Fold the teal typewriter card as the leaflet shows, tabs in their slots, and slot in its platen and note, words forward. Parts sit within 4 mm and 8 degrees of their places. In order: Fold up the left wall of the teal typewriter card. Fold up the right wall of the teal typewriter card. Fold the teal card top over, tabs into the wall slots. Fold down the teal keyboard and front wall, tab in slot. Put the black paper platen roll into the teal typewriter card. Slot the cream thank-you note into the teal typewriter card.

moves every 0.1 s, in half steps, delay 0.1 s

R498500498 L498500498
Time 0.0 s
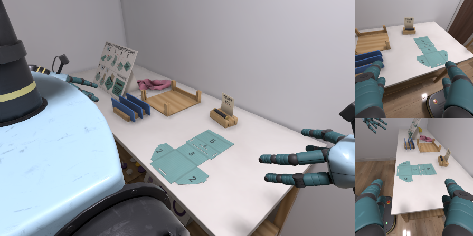C531 R554569324454549574584495555112t519434631i519566631m481566631r481434631e545595239 L427574403579555527534496406112t519566631i519434631m481434631r481566631e376599336

B498504500
B493513498
R496498500 L496500500 B486526497
B479538495
B473547495
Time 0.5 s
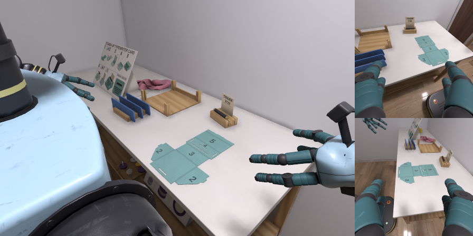C531 R548570325455549574584496554112t519434631i519566631m481566631r481434631e539595241 L421574405579556526534496406112t519566631i519434631m481434631r481566631e371599338

B470553494
B470555494
B471553493
B474547494
B479538495
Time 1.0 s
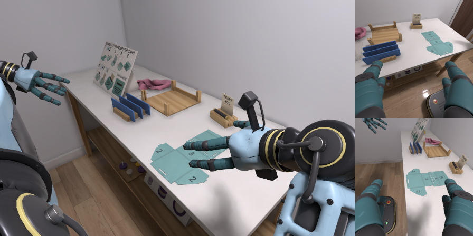C531 R517569334457550575585495552112t519434631i519566631m481566631r481434631e510595248 L393575416580555524532496405112t519566631i519434631m481434631r481566631e343599349

B486527497
B492514498
hold
hold
hold
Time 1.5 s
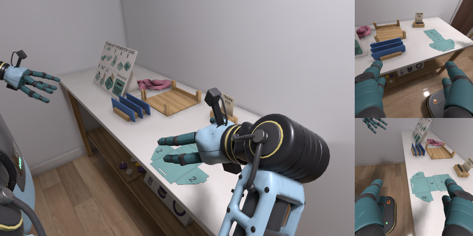C531 R508569336457549576586495552112t519434631i519566631m481566631r481434631e496595252 L384574420580555524531496405112t519566631i519434631m481434631r481566631e330599355

hold
hold
hold
hold
hold
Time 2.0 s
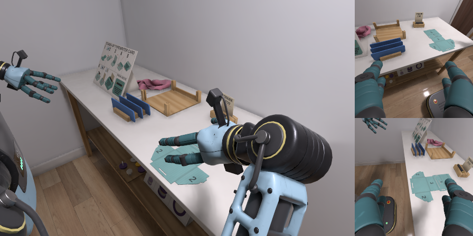C531 R508570336457549576586495552112t519434631i519566631m481566631r481434631e496595252 L384575420580555524531496405112t519566631i519434631m481434631r481566631e331599355

hold
R496496502500502504500
R491492511501504510500
R484486521502506522500e500502502
R477478532503510536500e500502502
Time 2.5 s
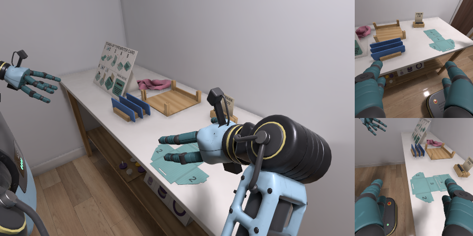C531 R507569337457548576586498550112t519434631i519566631m481566631r481434631e496595252 L384574420580555524531496405112t519566631i519434631m481434631r481566631e331599355

R470470543504514550500e498502502
R462462551504516566500e497504506
R455452560501516582500e495506508
R451442564499516600500e495508510
R452434566494514617500e495508510
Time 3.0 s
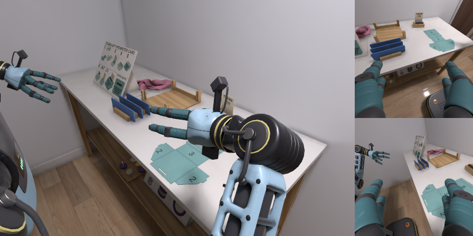C531 R499560349447524582582540541112t519434631i519566631m481566631r481434631e496596254 L384574420580555524531496405112t519566631i519434631m481434631r481566631e331599355

R456430568490512633500e493510511
R462426568483506648500e491512513
R470428567476500665500e491512513
R484434566471492677500e489512515
R498446564466484690500e489514515
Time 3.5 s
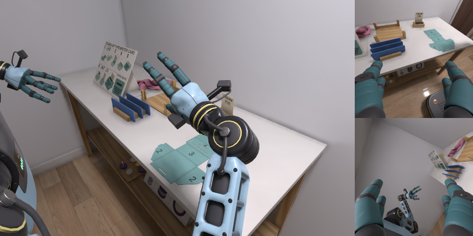C531 R492545363449480584506596527112t519434631i519566631m481566631r481434631e496597257 L384575420580555524531496405112t519566631i519434631m481434631r481566631e331599355

R516460565465476700500e487514517
R532478565466470710500
R546500564469466716500
R558524561473464719500
R563548557479464721500e490512523
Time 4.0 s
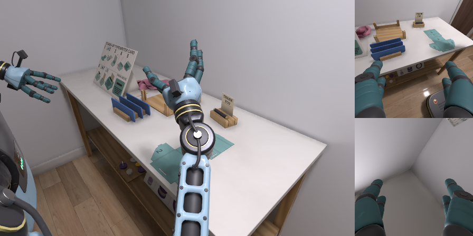C531 R498539375483451586406533500112t519434631i519566631m481566631r481434631e494599260 L384575420580555524531496405112t519566631i519434631m481434631r481566631e331599355

R563570553487470720500e490512527
R556590545495476717500e490510529
R545606536502488713500e493508531
R530618527506498704500e495506531
R514628517507508696500e495504533
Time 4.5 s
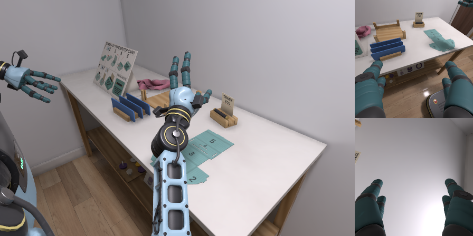C531 R511558386536476590477404484112t519434631i519566631m481566631r481434631e492601266 L384575420580555524531496405112t519566631i519434631m481434631r481566631e331599355

R495634506508518684500e497504532
R478636496505528668500e497502530
R463632485503536652500e497502530
R454622476500542635500e496500528
R447610468496546619500e496502528
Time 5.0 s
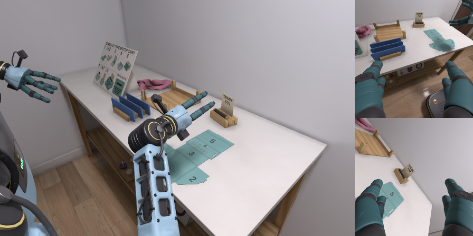C531 R508586386551528582576441473112t519434631i519566631m481566631r481434631e491602272 L384575420580555524531496405112t519566631i519434631m481434631r481566631e331599355

R447596462493546603500e496500526
R448582458490546587500e496500524
R450568460488542571500e498500522
R459554461489538557500e498500520
R465540467490532543500e499500516
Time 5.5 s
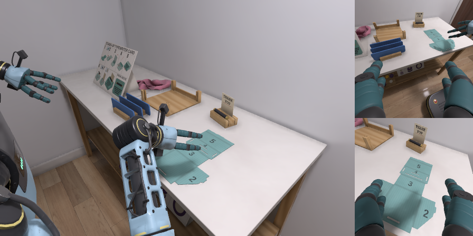C531 R497604378546562564585490449112t519434631i519566631m481566631r481434631e490603276 L384575420580555524531496405112t519566631i519434631m481434631r481566631e331599355

R474528474493524531500e499498512
R482516481494516519500e499498508
hold
R497502494498504504500
hold
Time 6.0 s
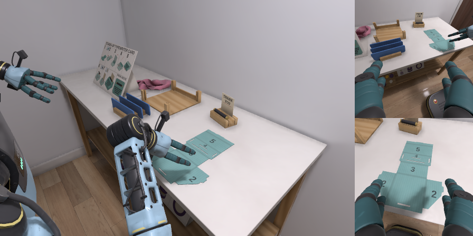C531 R494608374543570556579500439112t519434631i519566631m481566631r481434631e490602277 L384575420580555524531496405112t519566631i519434631m481434631r481566631e331599355

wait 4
R500498496
hold
hold
hold
Rt500511500i500489500m500489500r500511500 L523524514473496486500t500489500i500511500m500511500r500489500
Rt500512500i500488500m500488500r500512500 L550546526448494474500t500488500i500512500m500512500r500488500
Rt500511500i500489500m500489500r500511500 L588554520433498472500t500489500i500511500m500511500r500489500
